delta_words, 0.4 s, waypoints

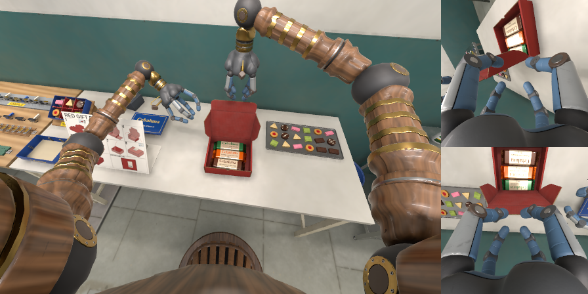R 83 460 601, 0 100 -5, -63 4 78, 44, tips 0 -32 179, 31 0 179, 0 32 179, -31 0 179. L -147 603 618, 69 65 -33, -72 56 -40, 70, tips 0 45 179, 45 0 179, 0 -44 179, -45 0 179. Base. Head 5 55. Camera 1685, 0 82 57, 100 0 0

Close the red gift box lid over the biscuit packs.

R right 3 down 13 near 2 tipaway 0 close 1t500500500i500500500m500499500r500500500 L left 8 down 25 away 17 tipnear 9 cw 3 tipright 3 open 1t500500500i500500500m500500500r500500500 B500500500 E500500
